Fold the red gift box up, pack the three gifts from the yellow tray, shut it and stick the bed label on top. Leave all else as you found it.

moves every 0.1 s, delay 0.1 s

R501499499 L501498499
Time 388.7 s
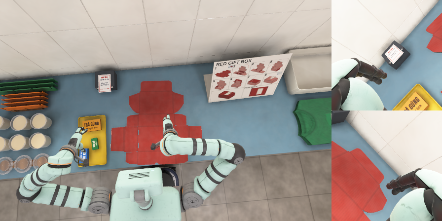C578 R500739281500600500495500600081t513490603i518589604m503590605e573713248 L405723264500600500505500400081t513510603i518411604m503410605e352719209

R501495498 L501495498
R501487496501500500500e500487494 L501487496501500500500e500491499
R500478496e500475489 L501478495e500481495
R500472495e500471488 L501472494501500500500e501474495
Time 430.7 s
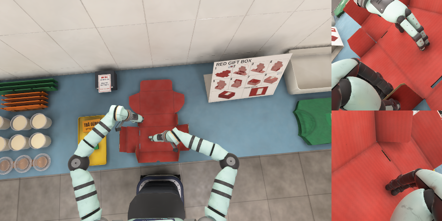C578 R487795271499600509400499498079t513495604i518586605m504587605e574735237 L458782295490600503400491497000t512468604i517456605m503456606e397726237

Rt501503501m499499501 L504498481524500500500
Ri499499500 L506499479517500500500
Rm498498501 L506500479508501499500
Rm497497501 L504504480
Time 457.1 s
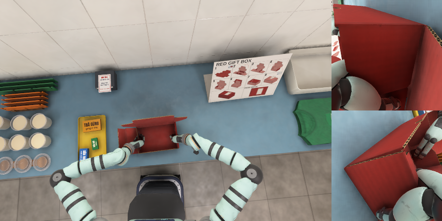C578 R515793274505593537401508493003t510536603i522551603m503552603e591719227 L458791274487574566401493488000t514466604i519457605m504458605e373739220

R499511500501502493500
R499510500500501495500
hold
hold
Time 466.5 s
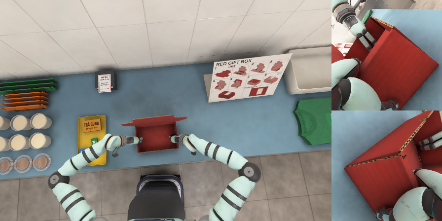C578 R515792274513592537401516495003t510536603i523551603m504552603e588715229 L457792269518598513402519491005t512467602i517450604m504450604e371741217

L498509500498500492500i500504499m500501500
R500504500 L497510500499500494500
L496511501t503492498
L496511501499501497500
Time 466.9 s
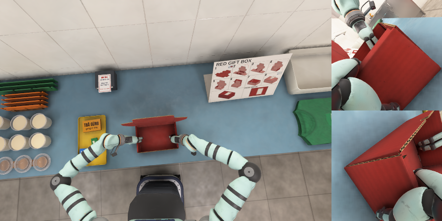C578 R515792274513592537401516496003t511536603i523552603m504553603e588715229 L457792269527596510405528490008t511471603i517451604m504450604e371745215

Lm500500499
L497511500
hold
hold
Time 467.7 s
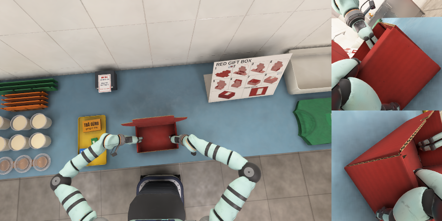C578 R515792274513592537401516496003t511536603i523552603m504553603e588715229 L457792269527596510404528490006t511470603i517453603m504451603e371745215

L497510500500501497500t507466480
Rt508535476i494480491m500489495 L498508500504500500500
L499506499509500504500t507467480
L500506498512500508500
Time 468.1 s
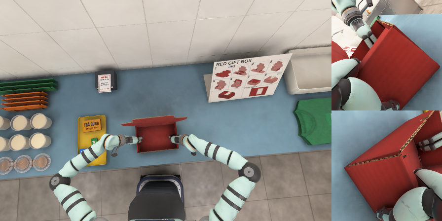C578 R515793274513592537401516495003t510536603i520552603m503553603e588715229 L457792269522596514403524490003t512468602i517453603m503452604e371744216

L501507497513499510500
L501507498513499511500
L502508498513498512500
L502509498511497512500
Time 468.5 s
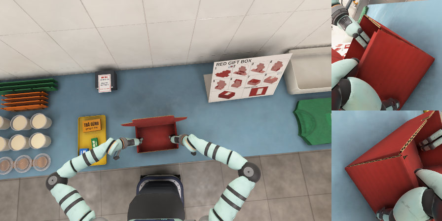C578 R515793274514592537402517495003t510536603i517552603m503552603e588715229 L456792269509596528401511492003t513467602i517451604m503451605e371738217

L502510499509496512500t505465478i499525487m501513493
L501510500506496510500
Rt507535477 L501510500504497509500e508502508
L500510501503498506500
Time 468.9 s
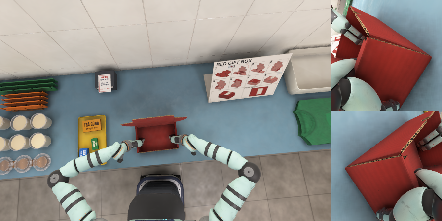C578 R515793274513592537402516495003t510536603i517552603m503553603e588715229 L457793269493593536401497487003t512469603i518454604m504453603e373736220

hold
hold
Rt505528485i500484494m501492497 Lt505471485i499517491m500508496
Rt502510496i500494498m500497499 Lt501489497i499506498m500503499
Rt500499500i500501500m500501500 Lt500501500i500499500m500499500
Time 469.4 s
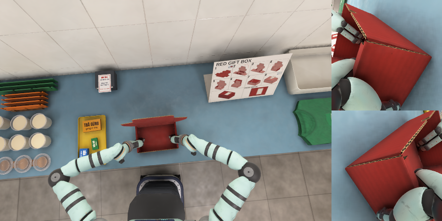C578 R515793274513592537401516495003t509536603i517552603m503553603e588715229 L457793269489592538401495485003t512469603i517454603m504453603e374735221

Rt500499500i500501500 L498509501t500501500
Rt500499500i500502500m500502500 L497507501500500501500t501501499i501498500m500498500
Rt500498500i500502500m500502500 Lt501501499i501498500m500497500
Rt501492500i500506501m500506501 Lt501505500i500493501m500493501
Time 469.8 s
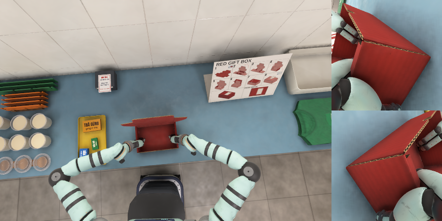C578 R515793274514592537402517495008t509534604i517554603m503555603e588716229 L457794269489592538401494486008t511473604i518453604m504452603e374735221

Rt503483500i500511501m500510501 Lt501510500i500488501m500490501
Rt504482500i501510502m500508502 Lt501508501i500490501m499492501
Rt504484500i501510502m501504501 Li500491501m499495501
R500501500500500500500t501493500i501513501m501503500 L498506500t500502501i500491501m499496501
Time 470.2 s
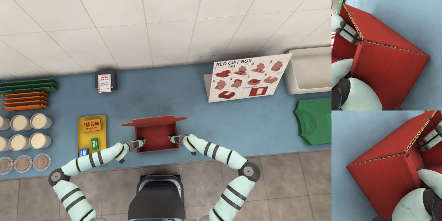C578 R515793274514592537402517495028t512521604i517560604m503563604e588715229 L457794269489592538401494486024t513480604i518445604m504443604e374735221

R499499501500498505500t500494500i501521500m500507500 L496501500500502497500t500507501i500484501m500492501
R499497502500496511500t499498501i502521500m500504501 L495496500499503493500t500502500i500488501m500497500
R501495502499494514500t500494501i502522498m500508501 L495494500500504491500t500506500i500488500m500493500
R503494501497494515500t500493500i500507499m500507500 L496493498500505489500t500510500i500492500m500490500
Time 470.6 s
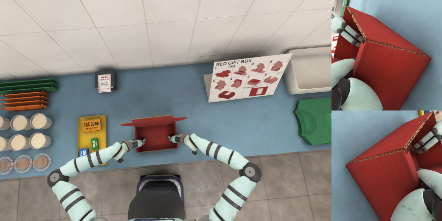C578 R515793275506593537401509492049t513512604i518578605m503569605e591717227 L457793269494593536401498488039t513485605i518432605m503436605e373735220

R504495499496494516500t500494500i499498501m500505500 L497495498499504488500i500495500m500490500
R504496500497495515500i499491502m500501500 L498497499499504489500t500507500i500499500
R503498500499497509500i500492501 L499498500m500497500
Ri500493500
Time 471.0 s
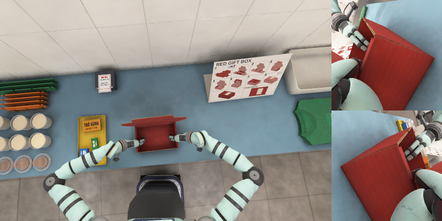C578 R515790275482593532402487484061t513505604i518582605m503575606e597727222 L456791269511593535401514494056t512494605i518425605m503427605e368736215

R500500499500500501500i500495500 L499500499501500499500
R500500499
Ri500499500
R500499499
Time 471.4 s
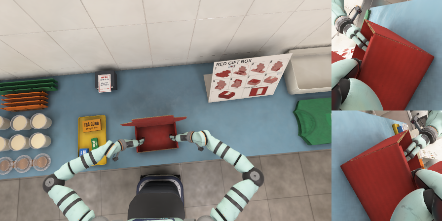C578 R515791275479592532403484483057t513505604i518575606m503574606e598729221 L456791269513592536401516495057t513495605i518425605m503426605e368736214

hold
R499499499 L500498499
R498497499 L499497500
R499496500 L499496500
R499495499 L499495500
R500496501499499502500 L499496501499501498500
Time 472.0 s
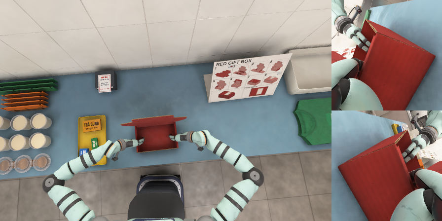C578 R515790276479593532403484483057t513505604i518574605m503574606e598729222 L455790269513592536401516495057t513495605i518425605m503426605e368736214

R502497505496498506500 L498497504497503493500
R502497505494497510500 L497497504496504489500
R503496501493496512500 L497496500496503487500
R504496497492496512500 L497496497496503486500
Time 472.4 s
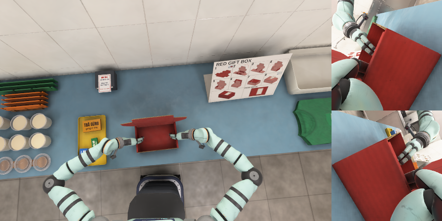C578 R515789277470592526405475481057t513505604i518574605m503574606e598733221 L455789270523592531403525498057t513495605i518425605m503426605e367739213

R504496496492497512500 L497496495495503486500
R503496496493498512500 L497496495495503487500
R504496497494498512500 L496497496496503488500
R503499498496498509500 L497500498498502490500
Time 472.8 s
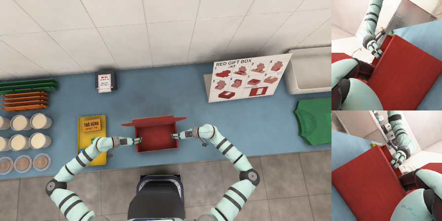C578 R516787276453587513413455481057t513505604i518575605m503574606e598740220 L454787269543587523410544500057t513495605i518425605m503426605e366748208

R501504499 L500504498
R500508499i500499500 L501508499
R499510498 L501510499
R498511499 L502511499i501504501
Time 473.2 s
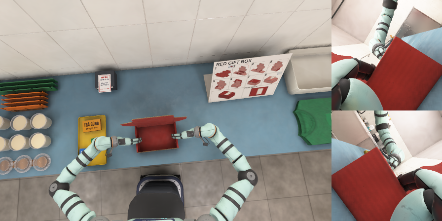C578 R516788275445583509417448481059t513505604i518577605m503574606e597744219 L454788268551583521415553500059t513495605i517423605m503426605e366753206

R498513500i501494501 L502513500i501507502
R498513500500500499500i501491502 L502513501i502510502
R498513501i501488502 L502514501i502513502
R499513501i501486502 Li502515502
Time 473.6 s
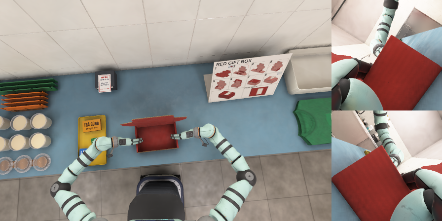C578 R515789275445583509417447482061t513505604i517582604m503574606e596745220 L455789268552583521415553500061t512495605i516417604m503426605e367755206

Ri501484502 L500512502i502516502
Ri502484502 L500512502i502516502
Ri502483502 Li502517502
Ri502482502 Li501518502
Ri501482502 Li501519502
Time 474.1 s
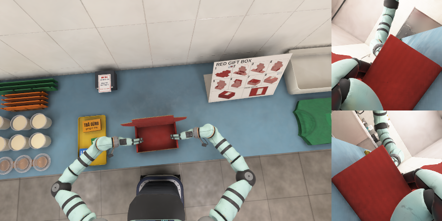C578 R515790274445583508417447482059t513505604i517579604m503574606e596746220 L455790268552583520415553500060t512495605i518421604m503426605e368755207

Ri501482502 Li501519502
R501506502501500498500i501482502 L499507501501500503500
R501494502502500496500 L497495501500500504500i501518502
R501481502502501492500 L499482502500499508500i501517501
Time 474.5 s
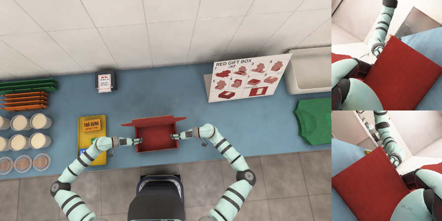C578 R515789274446584508416448483056t513505604i518572606m503574606e596745221 L455789268550584520414551499057t512495605i518427606m503426605e368754207

R498468502502502487500 L501469502499498513500i500512500
R496459498501502484500i499497500 L503460499497498516500i499503500
R496458496501503482500i499510499 L504458497496498517500i499489500
R506460497498502486500t500502500m500498500 L499461500498501518500t500501500i499485499m500499500
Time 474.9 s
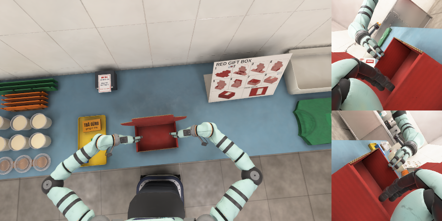C578 R514776276466593510407467485050t513505604i518560606m503574606e597731222 L455776269531593517406533495050t513495605i518440606m503426605e366737212

R522462498494501493500i500509499 L490467504499506519500t500507500i499482499m500493500
R537471496493501498500 L486476509500515515500t500512500i500482499m500488500
R547485491495501500500i500502500 L487487513501525508500t500511499
R552495486497501501500 L489495513501531504500
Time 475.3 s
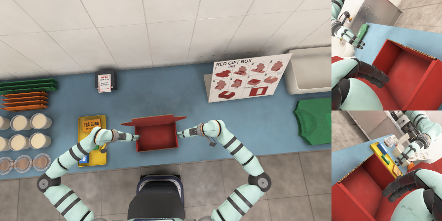C578 R526762274475597505404476489053t513506604i518571605m503572606e600718219 L450764272511598514401509510074t512504605i518417606m503417606e371722218

R554497485498501501500 L490498512501533502500
R555498484498502500500 L492499510502533501500m500499500
R555499484498502500500 L494499508502533502500
R555499484498502500500 L495499507502533502500
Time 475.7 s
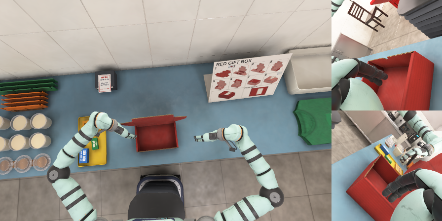C578 R550760267475597503403475493053t513506604i518572606m503572606e609715205 L446763277514598510418506557081t512508604i518414605m503414605e380721227

R556499485 L495500507501533502500
R555498485498501500500 L495501506501533502500
R555498484498502500500 L495500506502533502500
R555499484498502500500 L495500506502533502500
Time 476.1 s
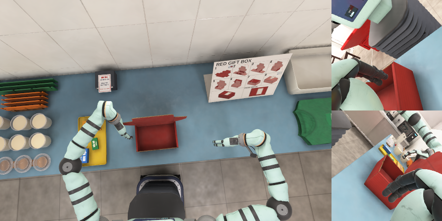C578 R575760261474597501404474496053t513506604i518572606m503572606e614712194 L444763281515599505455503589081t513508604i518414605m503413605e395716235

R556499484498502500500 L494500506502534502500
R542499488 L496499504501526502500
R519499494 L499499501501512501500
L499501499
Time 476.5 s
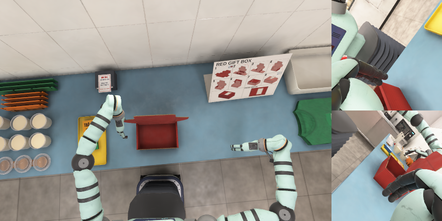C578 R595760256473596500404473499053t513506604i518572606m503572606e615711188 L442762283514599501494500600081t513508604i518414605m503413605e410711240

hold
hold
hold
hold
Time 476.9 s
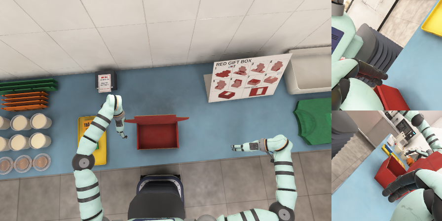C578 R595760256474597500403474499053t513506604i518572606m503572606e615711188 L442762284514599501495500600081t513508604i518414605m503413605e411710240

L499500496
L498500496
hold
hold
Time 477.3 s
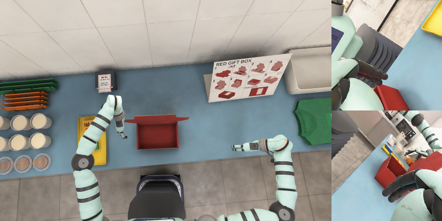C578 R596760256474597500403474499053t513506604i518572606m503572606e615711188 L442763283514599501496500600081t513508604i518414605m503413605e410710240

hold
hold
B502507502
B506519506
B511532509
